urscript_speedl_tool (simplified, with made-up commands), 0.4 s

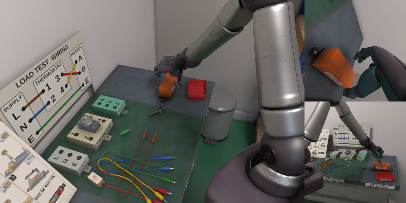R 54 604 836, 21 82 53, -93 0 36, 77, tips 15 1 124, 23 93 125, 6 93 125, -10 40 66, -21 39 60. Camera 696, -3 67 74, 100 4 0

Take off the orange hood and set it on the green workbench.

speedl(in_tool([0.017, 0.001, 0.022, 0.00, 0.00, 0.00]), a=5)
rq_move(50)
set_thumb([0.000, 0.000, 0.000])
set_index([0.000, 0.000, 0.000])
set_middle([0.000, 0.000, 0.000])
set_ring([0.000, 0.000, 0.000])
set_little([0.000, 0.000, 0.000])
